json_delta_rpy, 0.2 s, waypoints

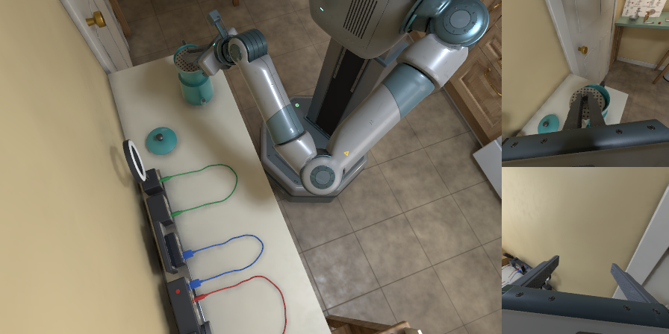R 492 -411 1433, 95 7 -29, 8 -100 -1, 128. L 454 -257 1096, 16 -75 -65, -98 -20 0, 14. Base. Camera 784 322 1917, -25 -25 -94, -72 70 1

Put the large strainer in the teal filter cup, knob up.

{"right": {"position": {"x": 0.0, "y": 0.1, "z": 0.0}, "rotation": {"roll": -0.1, "pitch": -0.1, "yaw": 0.0}}, "left": {"position": {"x": -9.9, "y": -16.6, "z": -3.1}, "grip": 0.07}}
